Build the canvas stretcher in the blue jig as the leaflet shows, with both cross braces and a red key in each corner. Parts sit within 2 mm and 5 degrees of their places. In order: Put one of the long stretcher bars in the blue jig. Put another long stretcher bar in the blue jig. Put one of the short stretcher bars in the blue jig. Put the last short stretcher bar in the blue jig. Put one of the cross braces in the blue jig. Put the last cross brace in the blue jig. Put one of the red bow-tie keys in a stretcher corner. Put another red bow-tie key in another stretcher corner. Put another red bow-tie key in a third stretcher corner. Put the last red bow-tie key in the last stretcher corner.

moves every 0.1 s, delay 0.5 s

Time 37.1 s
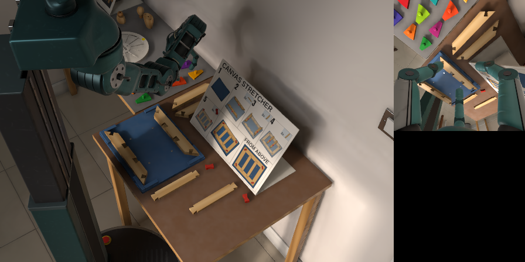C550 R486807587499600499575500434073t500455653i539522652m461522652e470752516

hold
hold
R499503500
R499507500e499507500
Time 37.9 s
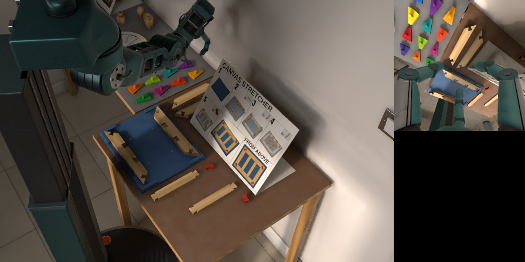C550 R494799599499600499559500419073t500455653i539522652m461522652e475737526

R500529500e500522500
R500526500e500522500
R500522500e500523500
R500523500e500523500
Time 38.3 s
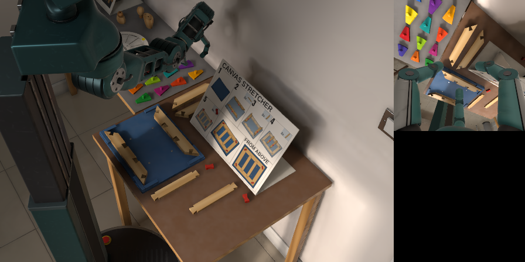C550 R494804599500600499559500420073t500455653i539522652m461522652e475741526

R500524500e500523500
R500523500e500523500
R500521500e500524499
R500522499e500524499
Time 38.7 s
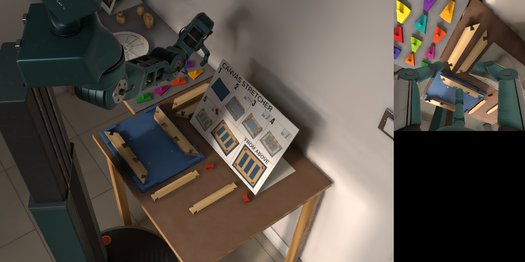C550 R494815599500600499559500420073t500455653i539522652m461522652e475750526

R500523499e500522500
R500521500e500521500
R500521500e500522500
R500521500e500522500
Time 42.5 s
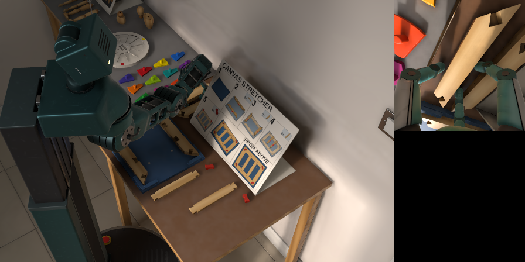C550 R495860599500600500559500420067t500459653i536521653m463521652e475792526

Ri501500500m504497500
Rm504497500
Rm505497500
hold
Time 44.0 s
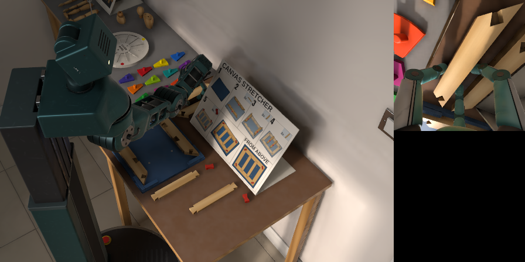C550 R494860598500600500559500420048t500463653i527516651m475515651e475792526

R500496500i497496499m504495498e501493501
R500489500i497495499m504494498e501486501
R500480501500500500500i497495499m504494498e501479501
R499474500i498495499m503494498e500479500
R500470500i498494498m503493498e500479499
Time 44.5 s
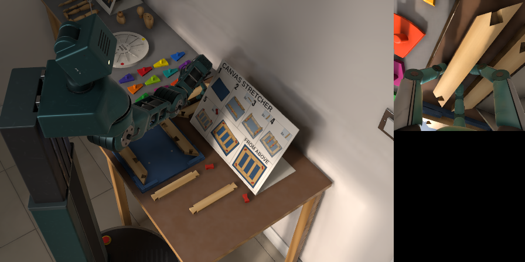C550 R494860598500600500559500420047t500463653i526515651m475514651e475792526

R500472500i498494498m503493498e500480499
R500477500i498494498m503493498e500479500
R500480499i499494499m502493498e500478500
R500479499i499494499m502493498e500477500
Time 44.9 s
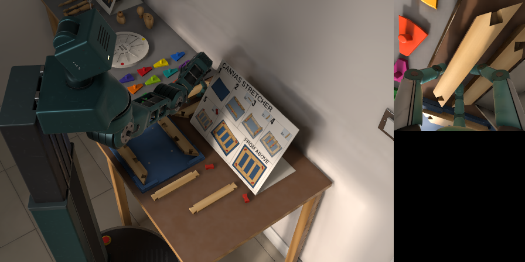C550 R495856598500600500559500420047t500463653i526515652m475514651e475787526

R500477500i499494499m502493498e500477500
R500477500i499494499m502493498e500478500
R500480500i500494499m502493498e500478501
R500487500t500512496i500493499m502493499e501478501
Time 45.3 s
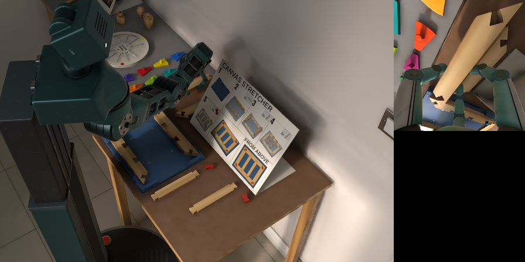C550 R494845599500600500559500420047t500463653i526515651m475514651e475779526

Ri500493499m502493499e501486501
R500499500i500493499m502493499
Ri500493499m502493499
Ri500493499m502493499
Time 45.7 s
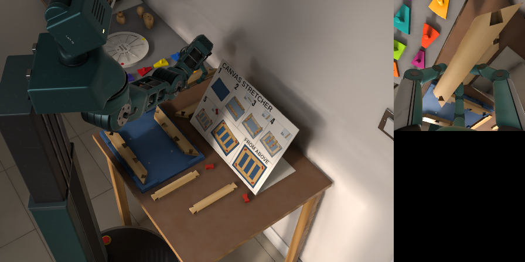C550 R494836598500600500559500420047t500463653i526515651m475514651e475769526

Ri500493499m502493498
R499499497i500493499m502493498
R494497489i500493499m502493498
R489497480i500493499m502493499
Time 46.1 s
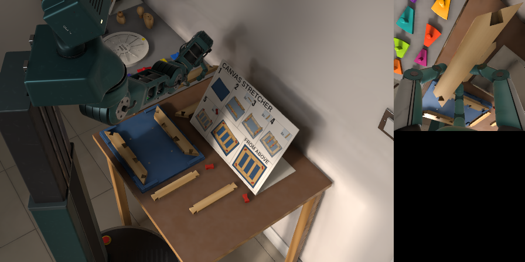C550 R494833598500600500559500420047t500463652i526515651m475514651e475764526

R484496471i500493499m502493499
R480496463i500493499m502493499
R477496457i500493499m502493498
R475497452i500493499m502493498
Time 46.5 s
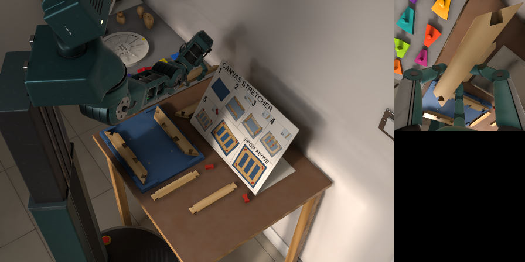C550 R494833598500600500559500420047t500463652i526515651m475514651e475765526

R474498449i500493499m502493498
R476500447i500493499m502493498
R479502446499501501500i500493499m502493499
R482504445i500493499m502493499
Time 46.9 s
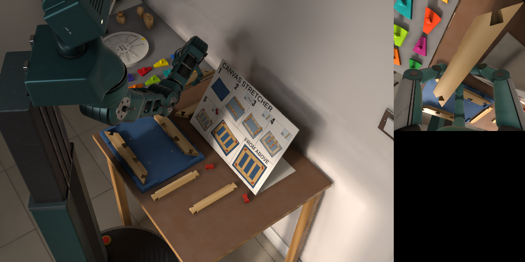C550 R489832588500600500559500419047t500463652i526515651m475514652e469781515

R486507444i500493499m502493499
R490510444i500493499m502493498
R493513444499501500500i500494499m502493498
R497516445i500494499m502493498
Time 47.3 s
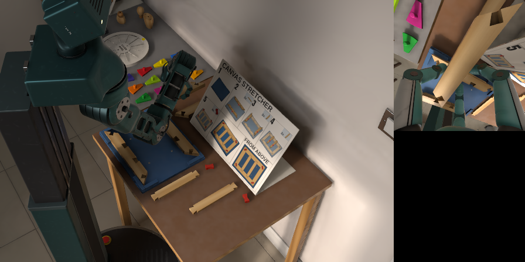C550 R478831567501600501559500420047t500463652i526515651m475514651e461796497

R500518446i500493500m502493499
R503520446i500493499m502493499
R504520447500501500500i500493499m502493499
R504520449i500493499m502493499
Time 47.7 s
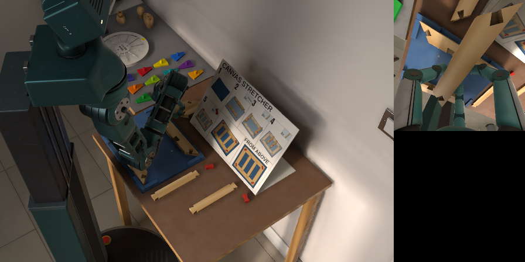C550 R472833545500600501559501419047t500463652i526515651m475514651e453804479

R503520458i500493499m502493499
R502521472i500493499m502493498
R501518485i500493499m502493498
R501510494i500493499m502493498
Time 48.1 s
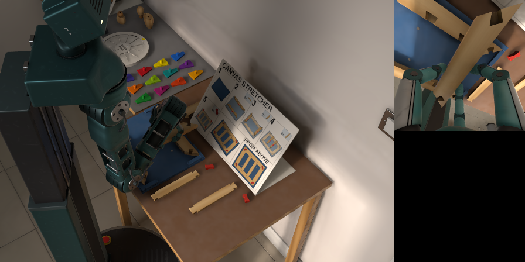C550 R472840522500600500558500418048t500463652i527515652m475514651e443807461

Ri500493499m502493499
Ri500493499m502493499
Ri500493499m502493499
Ri500493499m502493498
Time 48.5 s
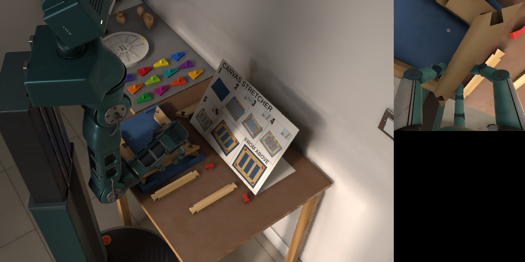C550 R473849505500600501557501418047t500463652i527515651m475514652e431806452

R499499500499500499500i500493499m502493498
Ri500493499m502493498
R499502499i500493499m502493499
R500505499i500493499m502493499
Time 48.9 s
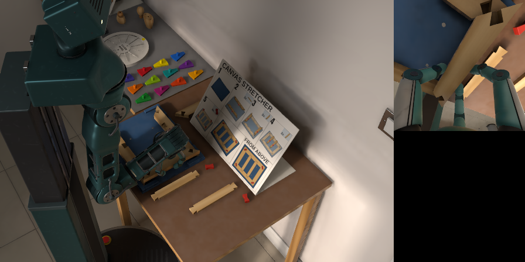C550 R473851503500600500557500418047t500463652i527515651m475514652e430806452

R500507499i500493499m502493499
R500507501i500493499m502493498
R499505502i500493499m502493498
R499503502i500493499m502493498
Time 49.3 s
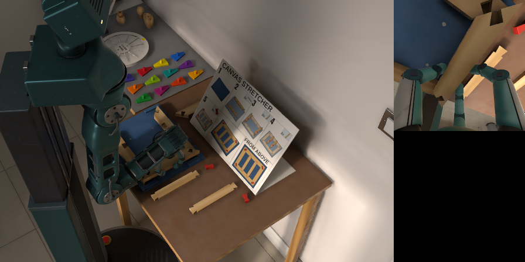C550 R473851503501600500557499418047t500463652i527515651m475514651e430806452

R499502501i500493499m502493499
R500503500i500493499m502493499
R500504500i500493499m502493499
R500505500i500493499m502493498
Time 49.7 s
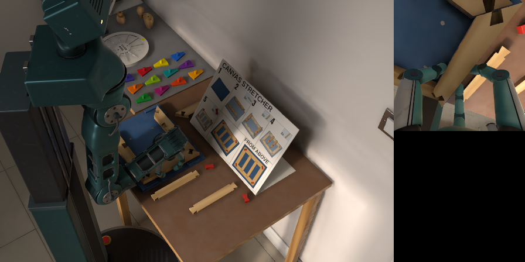C550 R473854503501600499557499418047t500463652i527515651m475514651e430806451

R500505500i500493499m502493498
R500504499i500494499m502493498
R500503499i500494499m502493498
Ri500494500m502493499
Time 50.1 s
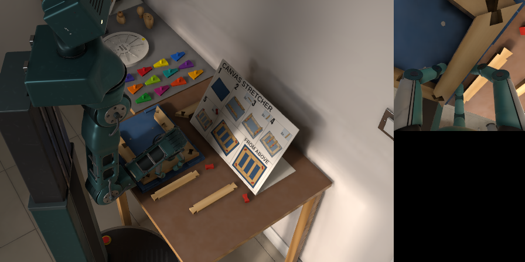C550 R473855504501600499557499418047t500463652i526515651m475514652e430806451

Ri500494500m501493499
Ri500494500m501493499
Ri500494499m501493499
Ri500494499m501493499
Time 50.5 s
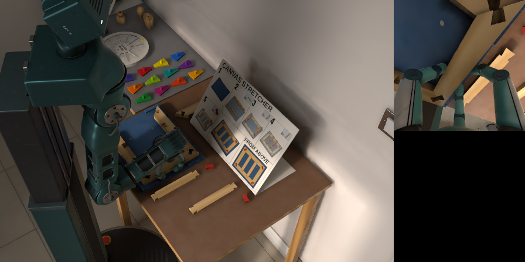C550 R473857504501600500557499418047t500463652i526515651m475514651e430806451

R500500499i500494499m501493499
R500495499i500494499m501493499
R500490499i500494499m501493499
R500486500i500494499m502493499
R500486500i500494499m502493498
R500489500i500494499m502493498
R500493500i500494499m502493498
R501496500i500493499m502493499
Ri500493499m502493499
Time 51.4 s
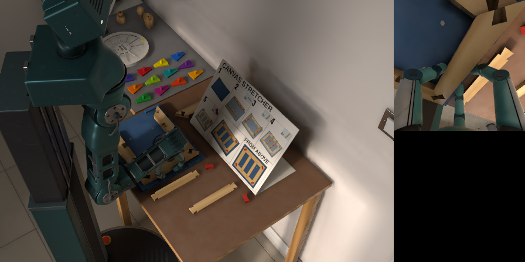C550 R473855504501600500557499418047t500463652i526515651m475514651e430806451

Ri500493499m502493499
Ri500493499m502493499
R500501501500499502500i500494499m502493498
R501503501499499506500i500494499m502493498
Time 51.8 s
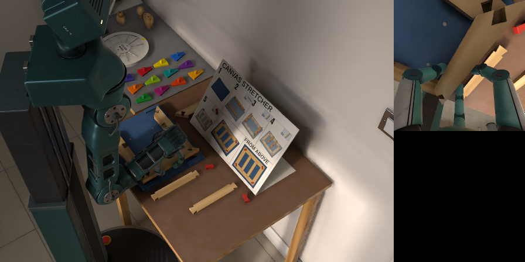C550 R473851503501600500557499418047t500463652i526515651m475514651e430806451

R502504500498499507500i500494499m502493498
R502506499i500493499m502493499
R500506500i500493499m502493499
R499507500i500493499m502493499
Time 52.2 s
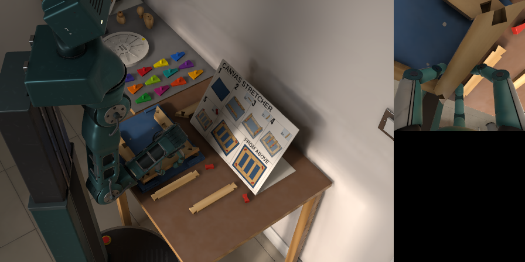C550 R473850503501600500557499418047t500463652i526515651m475514651e430806452

R499506500i500494499m502493498
R499505501i500494499m502493498
R499503502i500494499m502493498
R499503501i500493499m502493499
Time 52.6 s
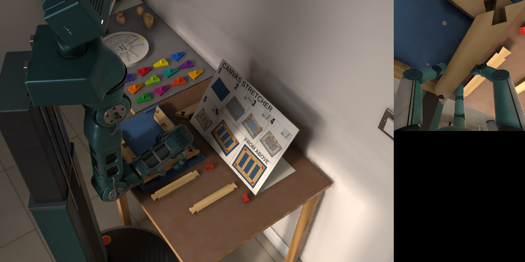C550 R474852504494600498558502419047t500463652i526515651m475514651e434807454

R499503501i500493499m502493499
R500504500i500493499m502493499
R500504500i500494499m502493498
R500505500i500494499m502493498
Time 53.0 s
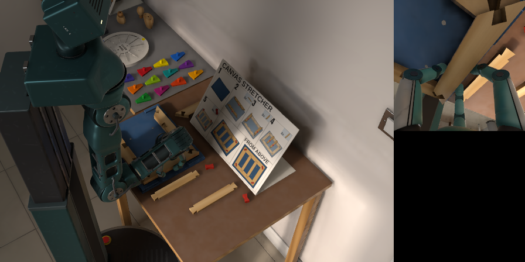C550 R473855504494600498558502419047t500463652i526515651m475514651e433806454

R500504500i500494499m502493498
R501503499i500493500m502493499
Ri500494500m502493499
R500501499500500501500i501494500m502493499
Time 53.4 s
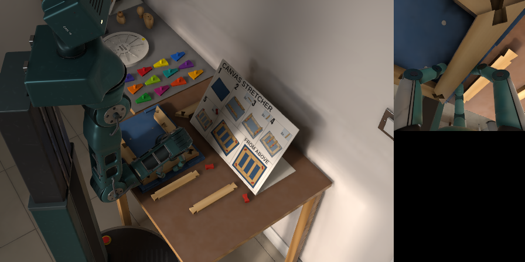C550 R473856504494600498558502419047t500463652i526515651m475514651e433806454

Ri501494500m502493499
Ri501494499m502493498
R500502500i501494499m502493498
Rt500507498i500497500m501496499
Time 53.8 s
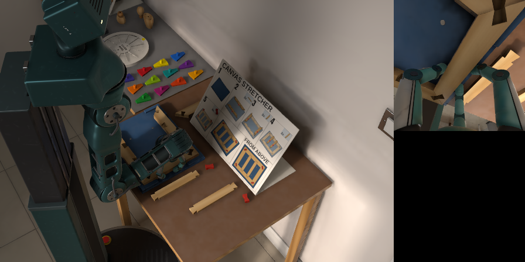C550 R473857504494600498558502419047t500463652i526515651m475514651e433806454

Rt500501500i500500501m500500501
Rt500499500i501500501m499501501
Rt500499500i502501501m498501500
Rt500499500i503502501m498501500
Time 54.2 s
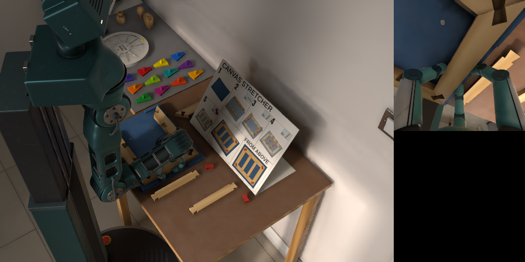C550 R473857504493600498558502419047t500463652i526515651m475514651e433806454

Rt500498500i504502501m497502500
Rt500494499i511506501m491505500
Rt500494500i513508502
Rt500498500i515508502m493504500
Rt500502500i514508502
R501500500t500503500i513508503
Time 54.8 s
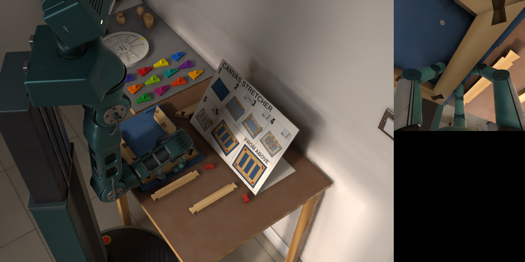C550 R473857504493600498558502419051t500460653i526515651m473516652e433806454

R501497499i512507503
R501492500
R500487500
R501483504t500505500i496497500m504498501
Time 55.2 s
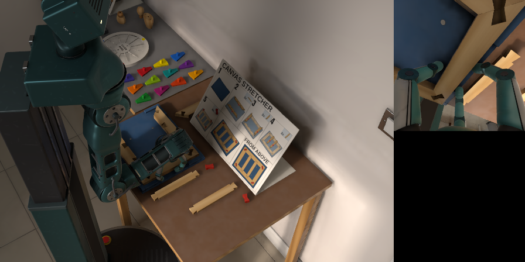C550 R473857504493600498558502419066t500455652i533519650m465520652e433806454

R502481509499499499500t500510500i491495499m509495500
R505483521498498497500t500512500i490494499m510494500
R508489536497496495500t500512500i489494499m510494500
R510495548496495494500t500512500i489494500m510494500
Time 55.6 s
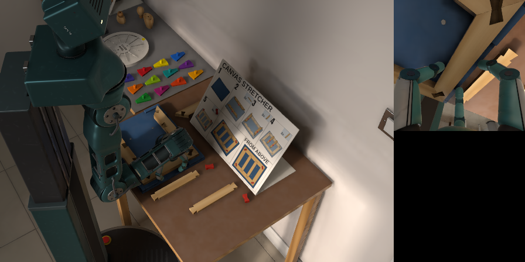C550 R473855504493600498558502419074t500457652i544526653m464521652e433806454

R512498553496495494500t500512500i489494500m510494500
R512499554496495494500t500505500i489494500m504497500
R512499553496494493500t500504500i489494500m504497500
R511499554495494493500t500502499i498499499m502499499
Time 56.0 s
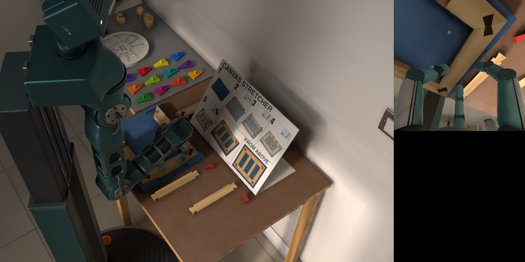C550 R475848510496600496560499420054t500468652i536521653m472516652e437807456

R511499553495495493500t500506498i496498497m507496497
R512499553496495494500t500501500i496498500m502499500
R512500553496494494500t500501500i497498500m502499500
R512500552496494494500t500503499i494496498m504498498
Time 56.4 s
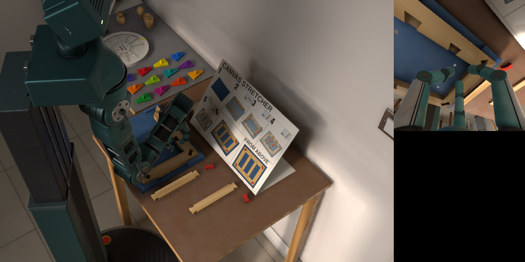C550 R480847531506599489565488425029t500480653i524514653m481511652e449806470

R511501550496495494500t500498501i499499501m499501501
R509504542496496495500i499500501
R506510528498497497500t500497501
R503512515499498498500
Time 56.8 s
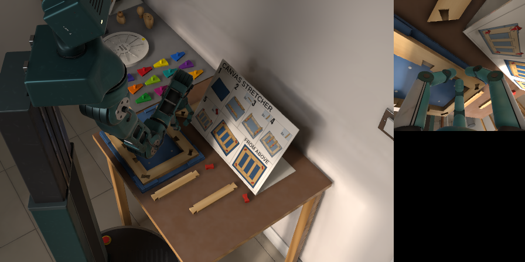C550 R485847552516597482569476432020t500483652i518511652m485508651e457800490

hold
hold
hold
hold
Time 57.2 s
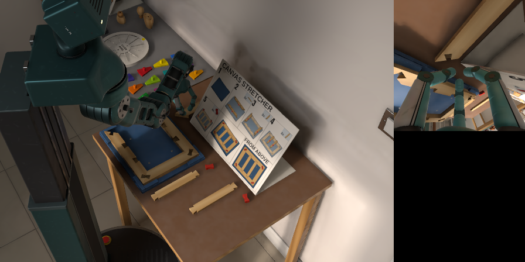C550 R489848571525594477571466438019t500482652i516509652m485509652e462787510

R500504500501500500500
R500507500
R500510499501499500500
R500510499
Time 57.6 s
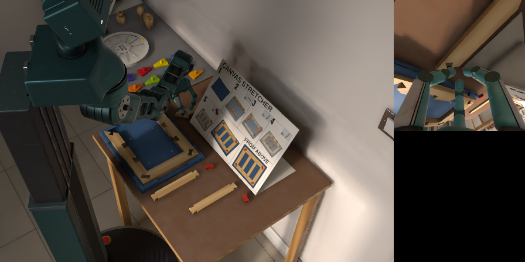C550 R489851573526594477571465439020t500482652i516509652m484509653e463783515

R500509499
R500506501
R497503503499496500500
R493502506499491499500
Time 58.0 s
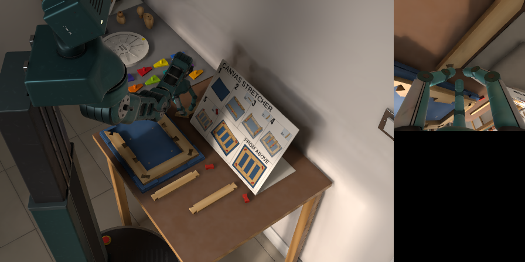C550 R489853573526594478571466439020t500482652i516509652m484509653e463784515

R491500508499488498500
R491500508498487497500
R491499508498487497500t500498501
R490500509499487497500
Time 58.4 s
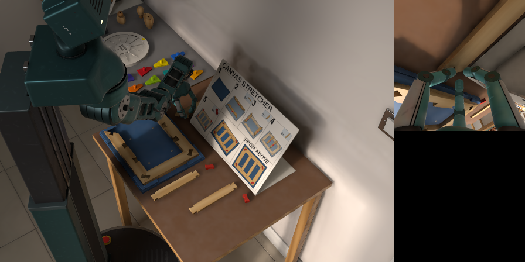C550 R489856573526594478572466440019t500483652i516509652m484509653e463784515

R490500509499487497500
R490500508499487497500t500497501
R490500508499487497500
R490500508499487497500
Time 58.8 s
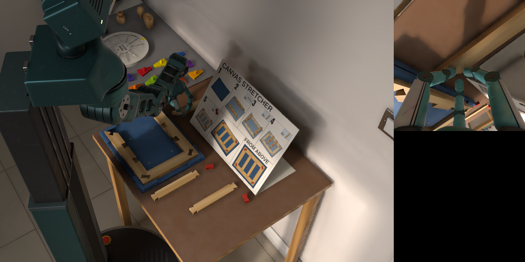C550 R486856576533593481580462453019t500483652i516509652m484509653e462781518

R491500508499487497500t500496502
R491500508499487498500
R491500507499488497500
R491501507499488497500
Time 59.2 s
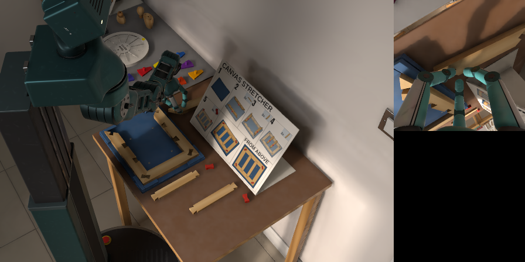C550 R483856580540591486585458469019t500483652i516509652m484509653e459779521

R490501507500488497500
R491500507500487497500t500495502
R491501506500487497500
R490501506500488497500
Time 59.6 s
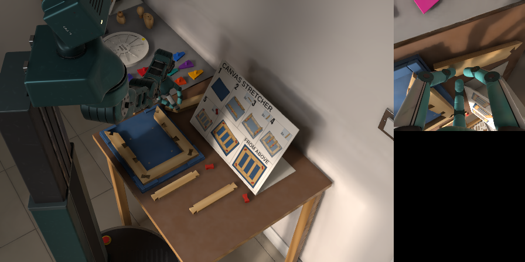C550 R479855584545589493588455486020t500482652i516509652m484509653e456778523

R490501505500488497500
R490501506501488497500
R490501506501488497500t500495501
R489501505501488497500
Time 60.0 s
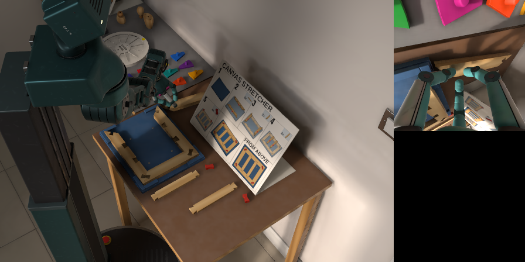C550 R475855587550587501587450501020t500482653i516509652m484509653e452777524

R490501505500488497500
R492502504500490498500
R495501503500494499500
Rt500495502
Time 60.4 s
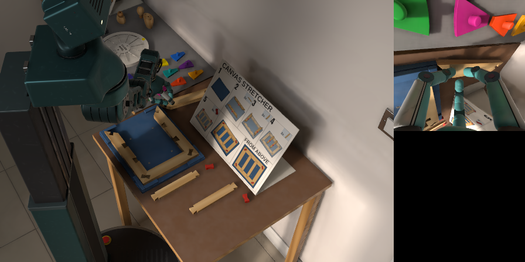C550 R472855589552585510583447515019t500482653i516509652m484509653e449779523

hold
hold
R500497500
R500492499
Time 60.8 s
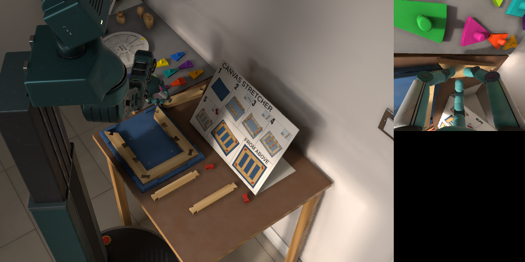C550 R468855592553583519578444528020t500482652i516509652m484509653e447780522

R500487500
R501484500501501500500t500499499i503501500m497502500
R503483500502504502500t500495499i507504500m492504500
R505484500504508505500t500490499i512507500m488507500
R508487503506514509500t500486499i515509500m485509500
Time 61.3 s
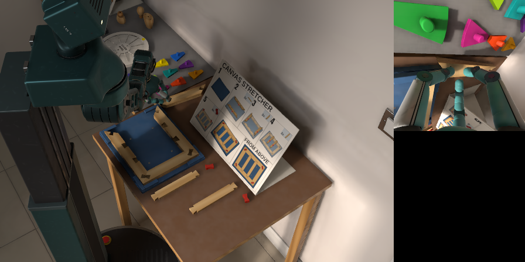C550 R468854592553583519578444529022t500479654i516509652m484509653e446780522

R511491504507520513500t500484499i516509500m484509500
R513494505508523514500t500487500i513507500m487507500
R514495504508523514500
R513496503507523514500
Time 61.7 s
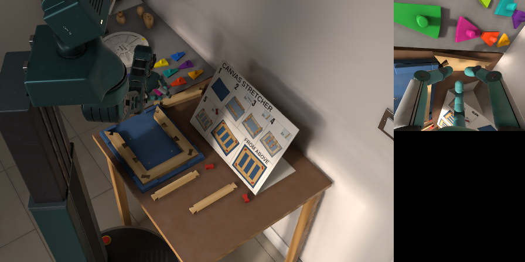C550 R468848592552584519580445525031t500474653i520511652m480512652e447783520

R513496504506524514500t500499500
R513496505505525513500
R513496504504525512500
R513496503503525512500
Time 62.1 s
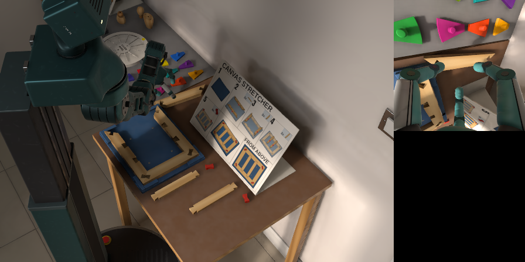C550 R472844593541590515591459496069t500457653i537521652m463521653e452783519

R513496504502525512500
R513496504502526512500
R513496504501526511500
R512497503500525511500
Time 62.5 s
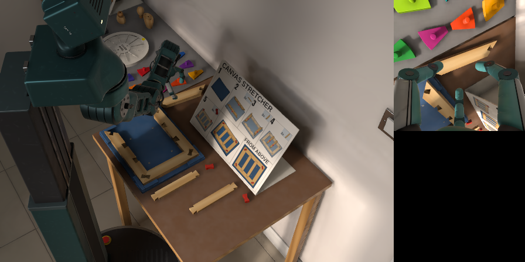C550 R477843595528596510590478462074t500455653i539523652m461523653e458782519

R512496504499524510500
R510497503499520508500
R507498502499514506500
R503499501499508503500
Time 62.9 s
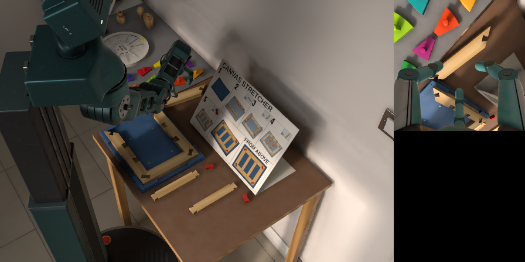C550 R482841596514599505572493431074t500455653i539523652m461523653e463779519

hold
R500500500
hold
R500501500
